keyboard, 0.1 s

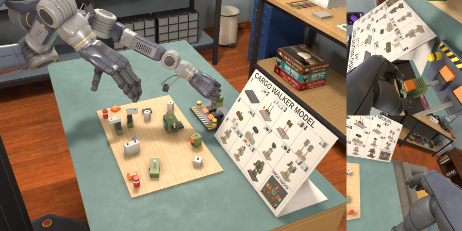R -150 503 809, 0 100 0, 97 0 -25, 96, tips 15 -12 123, 21 106 124, 4 106 125, -13 107 122, -28 104 102. L 169 802 1229, 70 64 31, -41 0 91, 13, tips 15 -27 124, 15 -64 125, 7 -45 63, -10 -43 56, -22 -41 51. Base. Camera 914, 0 59 81, 100 1 0

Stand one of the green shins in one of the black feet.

L> f11 x13
